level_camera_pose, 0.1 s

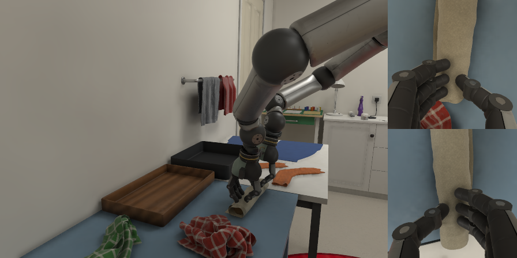R 242 391 967, -24 97 -9, -85 -17 50, 8, tips 0 -14 145, 23 12 147, 0 12 147, -23 13 146. L 163 390 840, -4 97 25, 85 17 -51, 8, tips 0 14 145, 23 -12 146, 0 -12 147, -23 -13 147. Camera 448, 0 19 98, 100 0 0
R561598492476597491415483550008t500500500i500500500m500500500r500500500 L541598460496597525585517449008t500500500i500500500m500500500r500500500

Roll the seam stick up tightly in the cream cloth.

R559598492476597491415483550008i500500499r500499500 L540598461496597525585517449007m500500499
